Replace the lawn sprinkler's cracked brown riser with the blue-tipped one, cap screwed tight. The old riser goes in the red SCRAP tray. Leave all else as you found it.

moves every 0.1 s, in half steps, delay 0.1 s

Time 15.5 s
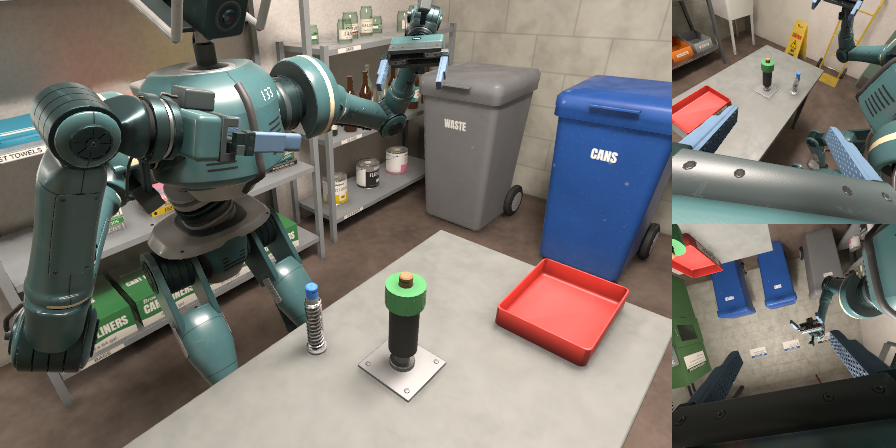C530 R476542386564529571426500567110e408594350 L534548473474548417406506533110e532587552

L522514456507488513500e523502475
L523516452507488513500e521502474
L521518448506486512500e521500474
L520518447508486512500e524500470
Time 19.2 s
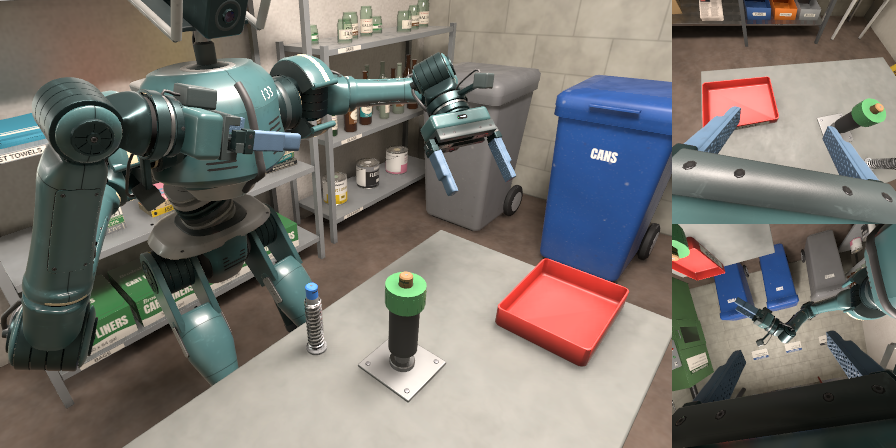C530 R477542385564532570427499568097e409592349 L557574411528567431408500462100e557561518

R531504487487518528500
R531502487486518530500 L502500501
R531502487485518531500
R533504488486518530500
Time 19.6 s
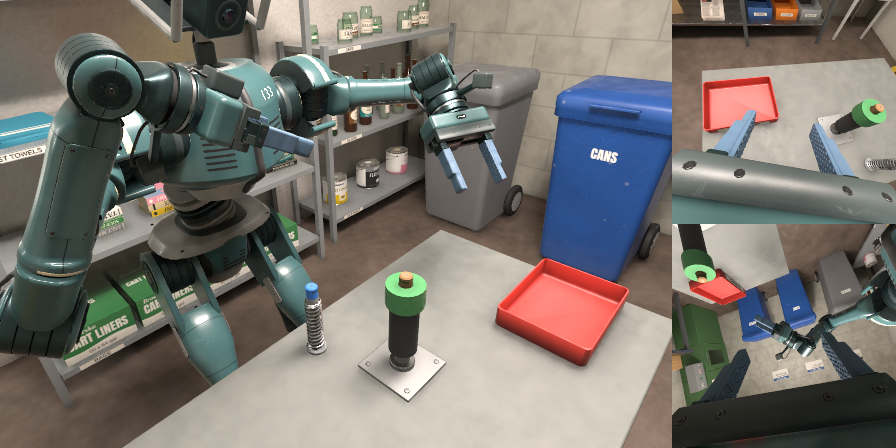C530 R483543383563550559436491576090e412580345 L556574411529567431408500461064e557561518

R533504488486518530500
R531502487486518530500e523428493
R530502485486518530500e517422495
R528502484486518530500e511420499 Le500496500
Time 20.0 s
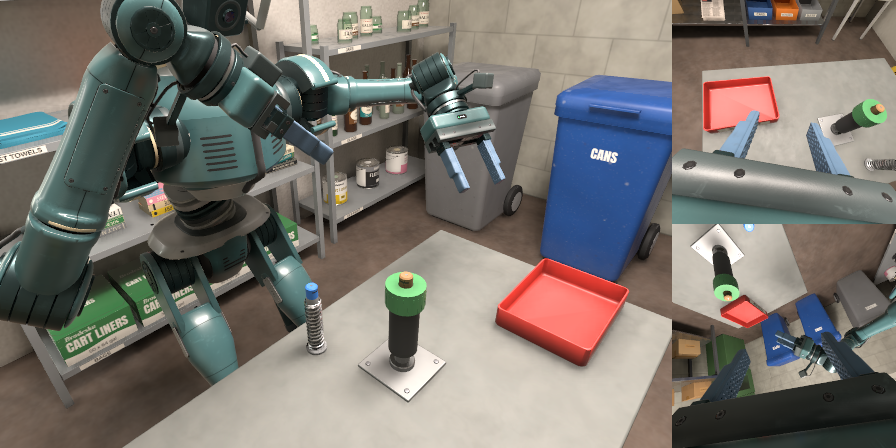C530 R490543381556570544449487585090e418567343 L557574411529567432408500461061e557561518

R530506485486518530500e513422503
R531516487486520530500e512426507 L500502500
R537536486486518530500e520444511
R539560483486518530500e533468514
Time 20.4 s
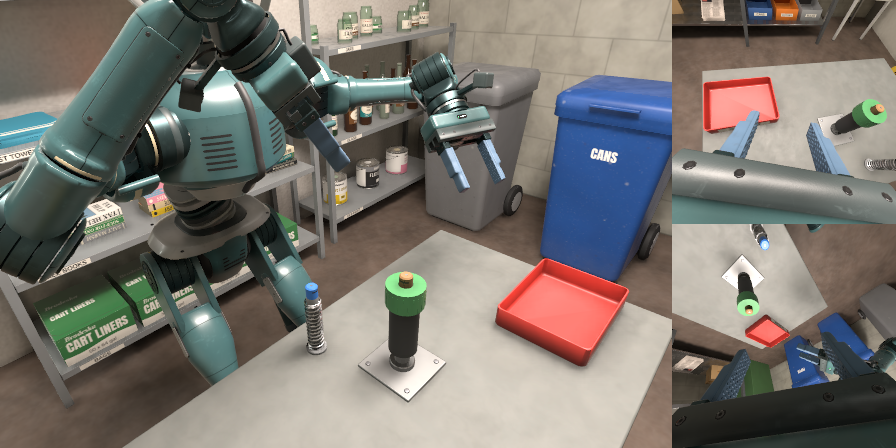C530 R497545378544585529464486592090e421550344 L557574411529567431408500461061e557560518

R542576483486518530500e533478514
R544584484486518530500e539486516
R544586484485518529500
R544586484485518531500e558492526
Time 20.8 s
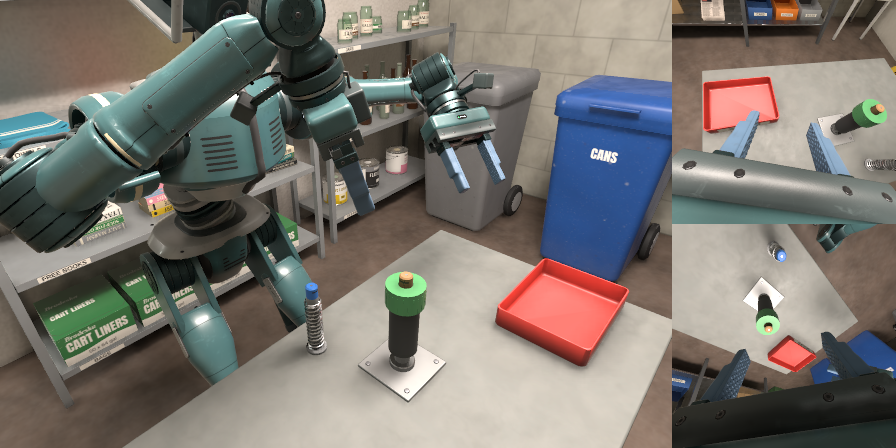C530 R506560374526595516480490597090e428544347 L557574411529567431408500461061e557560518

R542582483486518530500e556488530
R538574485487516526500
R529556490489512520500
R519536492493514512500
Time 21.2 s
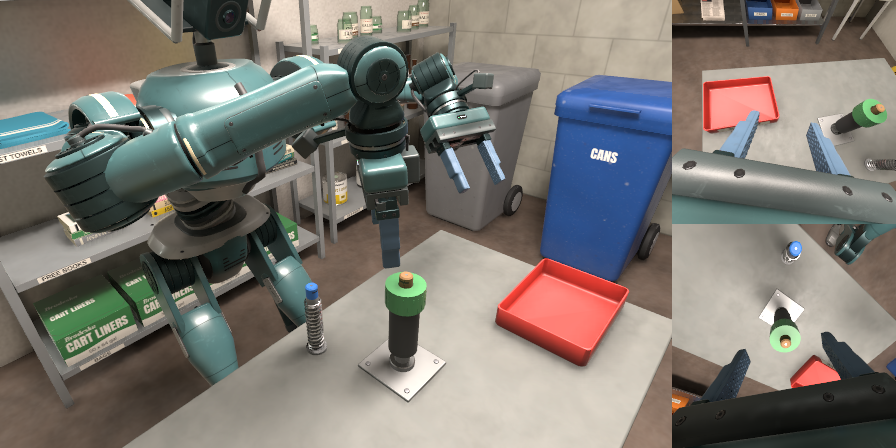C530 R515577371506600503494497600090e440543353 L557574411529567431408500461061e557561518

R508516496498542506500
R501506498499574502500
R500500500500590500500
R500498500500592500500
